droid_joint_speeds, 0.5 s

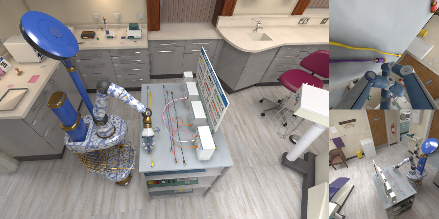R joints -13 14 -29 117 -51 50 109, 433 -261 936, 1 -71 -71, 2 -71 71, 13, tips 0 29 101, 4 -1 142, -6 9 145. Torso joints 410. Base. Camera 489 -797 1968, 6 65 -75, 100 -7 2

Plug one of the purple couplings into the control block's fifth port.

[0.00, 0.00, 0.00, 0.00, 0.00, 0.00, 0.00, 0.82, 0.000, 0.000, 0.000, 0.010, 0.005, 0.004, -0.003, 0.004, 0.002, 0.000, 0.000, 0.000, 0.000]
